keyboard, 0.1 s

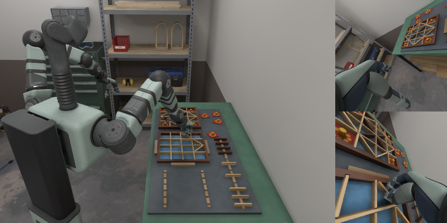R 112 792 1161, 5 100 -2, 67 -2 75, 2, tips 13 31 104, 20 46 105, 5 46 106, -8 36 48. L -313 581 1256, 0 100 0, -49 0 -87, 81, tips 13 10 103, 18 -89 104, 3 -89 105, -11 -90 102. Base. Camera 834, 0 48 88, 100 -1 0

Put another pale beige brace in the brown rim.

R> x2
